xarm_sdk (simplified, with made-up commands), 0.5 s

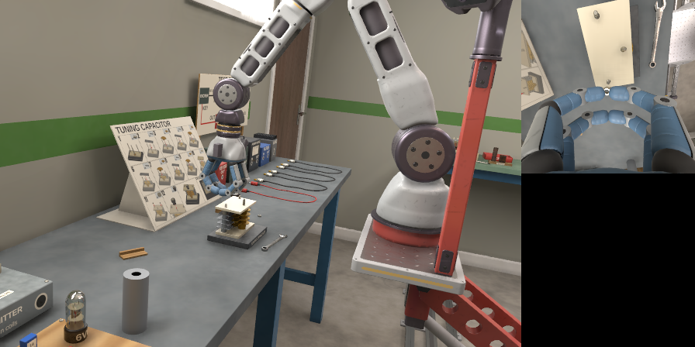R 695 53 130, 1 1 -100, -99 15 -1, 5, tips 18 -11 131, 18 9 130, -18 7 130, -18 -7 130. Base. Camera 281 1070 442, 29 -93 -22, -94 -32 9
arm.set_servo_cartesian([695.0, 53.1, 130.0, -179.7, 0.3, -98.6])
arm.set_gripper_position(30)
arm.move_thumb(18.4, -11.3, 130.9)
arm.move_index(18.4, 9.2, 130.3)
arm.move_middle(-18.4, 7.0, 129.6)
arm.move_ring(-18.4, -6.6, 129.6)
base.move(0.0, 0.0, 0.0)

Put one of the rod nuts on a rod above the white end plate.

arm.set_servo_cartesian([693.0, 54.4, 114.9, -179.6, 0.3, -97.6])
arm.set_gripper_position(0)
arm.move_thumb(18.4, -9.1, 129.8)
arm.move_index(18.4, 7.2, 129.3)
arm.move_middle(-18.4, 5.4, 128.7)
arm.move_ring(-18.4, -4.9, 128.6)
base.move(0.0, -0.1, 0.0)
